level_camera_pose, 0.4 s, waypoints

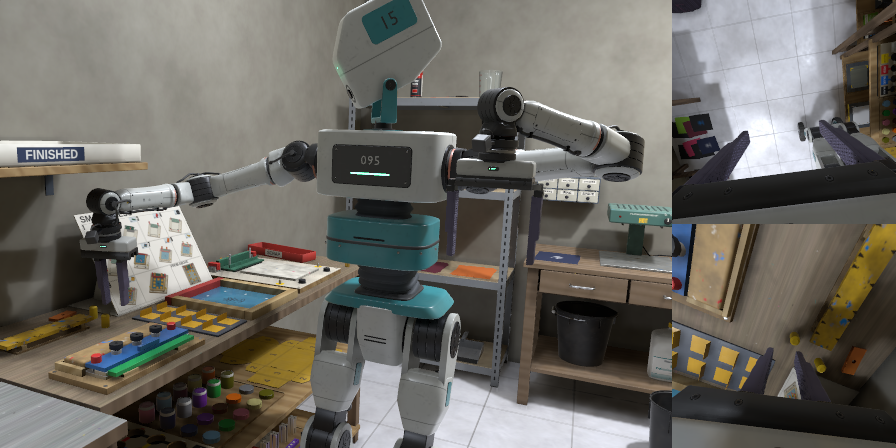R -554 426 1374, 3 99 13, -99 1 16, 40. L 282 196 974, 0 100 0, -90 0 43, 128. Base. Camera 1275, 0 15 99, 100 -3 0
R361607594503599513401501516040 L570549494500600500410500543128 B500500500

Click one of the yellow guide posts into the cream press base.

R341605605502599514401500515040 L570549493
